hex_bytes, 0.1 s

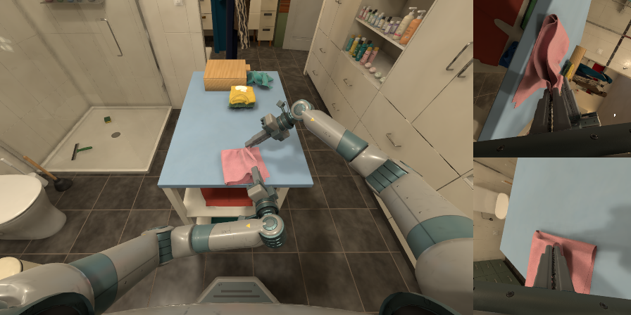R 52 575 553, -71 70 3, 70 70 14, 3. L 73 575 413, -9 25 96, -56 -81 16, 4. Base. Head 0 50. Camera 637, 0 77 64, 100 0 0

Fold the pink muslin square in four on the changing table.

8018697F285A7FF810F877D679E8168017FF8C1FF3800800800800800
